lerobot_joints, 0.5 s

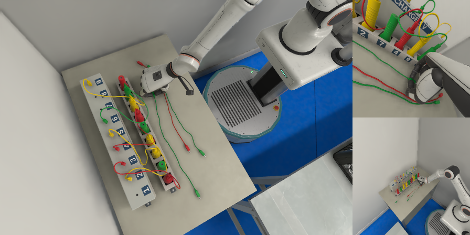R joints 9 47 105 32 -16 -23, 709 -110 1, 3 -10 -99, 97 -22 6, 0, tips 24 53 154, 27 80 156, 9 62 90, -14 59 80, -31 59 73. Torso joints 580. Base. Camera 849 273 891, -20 -25 -95, -89 45 7
{"j1.pos": 8.6, "j2.pos": 47.1, "j3.pos": 105.4, "j4.pos": 31.9, "j5.pos": -16.4, "j6.pos": -22.8, "grip.pos": 0, "thumb_x.pos": 23.9, "thumb_y.pos": 52.8, "thumb_z.pos": 154.4, "index_x.pos": 26.5, "index_y.pos": 79.9, "index_z.pos": 156.1, "middle_x.pos": 9.3, "middle_y.pos": 62.2, "middle_z.pos": 90.0, "ring_x.pos": -14.3, "ring_y.pos": 59.4, "ring_z.pos": 80.4, "little_x.pos": -31.1, "little_y.pos": 59.2, "little_z.pos": 73.0, "t1.pos": 579.6, "forward.pos": 0.0, "left.pos": 0.0, "turn_left.pos": 0.0}

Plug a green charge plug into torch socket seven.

{"j1.pos": 4.7, "j2.pos": 42.3, "j3.pos": 117.4, "j4.pos": 37.8, "j5.pos": -37.7, "j6.pos": 8.3, "grip.pos": 0, "thumb_x.pos": 27.4, "thumb_y.pos": 74.2, "thumb_z.pos": 142.8, "index_x.pos": 30.5, "index_y.pos": 58.9, "index_z.pos": 144.0, "middle_x.pos": 9.3, "middle_y.pos": 63.7, "middle_z.pos": 88.6, "ring_x.pos": -14.7, "ring_y.pos": 60.0, "ring_z.pos": 80.4, "little_x.pos": -30.4, "little_y.pos": 58.7, "little_z.pos": 73.3, "t1.pos": 579.7, "forward.pos": 0.0, "left.pos": -0.1, "turn_left.pos": 0.0}
